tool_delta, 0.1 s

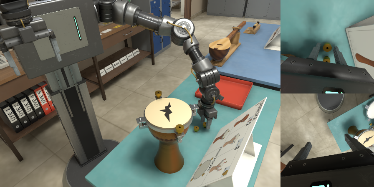R -329 235 540, 0 100 0, 80 0 60, 110. L 269 751 764, 1 100 0, 24 0 -97, 44. Base. Camera 780, -6 57 82, 100 10 0

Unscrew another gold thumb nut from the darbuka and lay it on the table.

R500500500 L498500459500500506500 B500500500
